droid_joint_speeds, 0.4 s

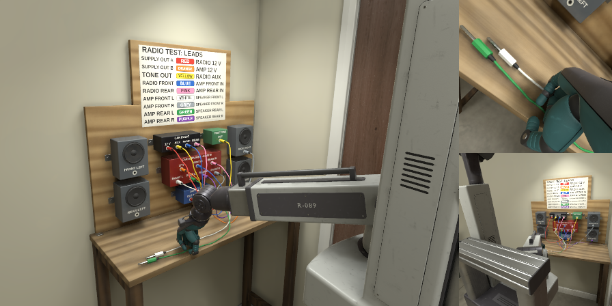R joints -30 78 42 -11 -52 25, 561 288 851, -17 -3 -99, 97 18 -17, 5, tips 17 30 104, 18 65 104, 6 36 87, -8 31 78, -18 32 70. Torso joints 679. Base. Camera -273 644 1419, 83 -50 -24, -51 -86 2

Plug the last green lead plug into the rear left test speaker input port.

[0.00, 0.00, -0.009, 0.00, 0.00, 0.00, 0.94, 0.000, 0.000, 0.000, -0.002, 0.003, 0.003, 0.000, 0.000, 0.000, 0.000, 0.000, 0.000, 0.000, 0.000, 0.000, 0.000, 0.000, 0.000, 0.000]
